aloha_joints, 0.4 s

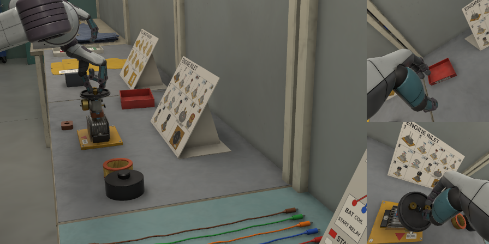R joints 144 43 -106 135 -112 94 -67, 590 -107 201, -1 -2 -100, 93 -38 0, 3, tips 21 42 152, 24 75 155, 9 56 78. L joints 93 74 -33 127 74 -93 45, 608 360 314, 0 0 -100, -100 0 0, 70, tips 21 -13 153, 34 -103 155, 9 -103 154. Torso joints 384. Base. Camera 382 -1827 628, 28 91 -31, 95 -31 -3
[1.625, 1.291, -0.580, 2.218, 1.294, -1.625, 0.777, 0.59, 0.021, -0.013, 0.153, 0.034, -0.103, 0.155, 0.009, -0.103, 0.154, 2.517, 0.750, -1.848, 2.355, -1.949, 1.632, -1.175, 0.02, 0.021, 0.042, 0.152, 0.024, 0.075, 0.155, 0.009, 0.056, 0.078, 0.384, 0.000, 0.000, 0.000]

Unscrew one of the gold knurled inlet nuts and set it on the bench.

[1.628, 1.290, -0.580, 2.218, 1.294, -1.629, 0.777, 0.59, 0.022, -0.012, 0.153, 0.034, -0.103, 0.155, 0.009, -0.103, 0.154, 2.538, 0.977, -1.887, 2.369, -1.960, 1.104, -2.000, 0.00, 0.024, 0.057, 0.148, 0.026, 0.059, 0.150, 0.009, 0.056, 0.078, 0.384, 0.000, 0.000, 0.000]
